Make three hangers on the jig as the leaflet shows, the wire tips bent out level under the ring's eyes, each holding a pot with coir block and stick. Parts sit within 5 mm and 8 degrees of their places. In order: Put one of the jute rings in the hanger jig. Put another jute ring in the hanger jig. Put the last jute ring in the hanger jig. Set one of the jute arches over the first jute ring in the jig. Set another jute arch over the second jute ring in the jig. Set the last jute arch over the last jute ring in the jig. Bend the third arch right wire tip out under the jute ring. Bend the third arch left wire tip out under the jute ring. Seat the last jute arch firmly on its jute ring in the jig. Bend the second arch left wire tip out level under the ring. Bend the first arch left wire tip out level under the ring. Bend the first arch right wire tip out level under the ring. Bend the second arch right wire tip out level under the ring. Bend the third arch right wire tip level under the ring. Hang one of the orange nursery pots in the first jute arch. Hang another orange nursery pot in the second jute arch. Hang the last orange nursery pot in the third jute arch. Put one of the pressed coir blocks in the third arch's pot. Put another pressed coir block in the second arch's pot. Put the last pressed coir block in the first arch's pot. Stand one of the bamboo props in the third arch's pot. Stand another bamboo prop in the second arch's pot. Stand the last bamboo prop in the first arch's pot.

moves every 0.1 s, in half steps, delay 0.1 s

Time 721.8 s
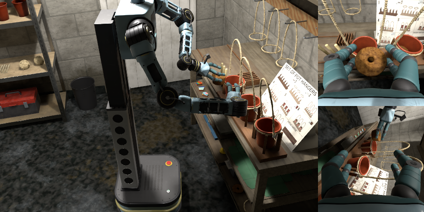C535 R568725578501538592519409537100t519442631i519558631m481558631r481442631e492691532 L566737651589544511513500401062t519539631i519461631m481458631r481542631e521676711

B502492500
B502492500
B502493500
B502495500
B501496500
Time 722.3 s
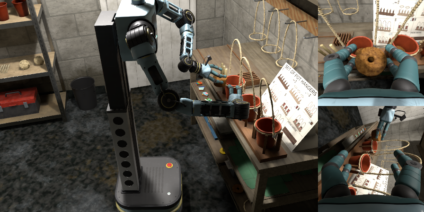C535 R569725573501538592519409537100t519442631i519558631m481558631r481442631e493691528 L567737646589544512513500401062t519539631i519461631m481458631r481542631e522676707

hold
B500499500
B501499500
B501498500
B501496500
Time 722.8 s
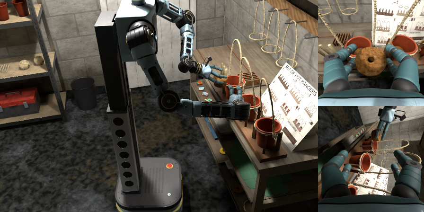C535 R569725572501538592519409537100t519442631i519558631m481558631r481442631e493691527 L567737645589544511513500401062t519539631i519461631m481458631r481542631e522676706

B501494500
B502493500
B502493500
B502492500
B502491500
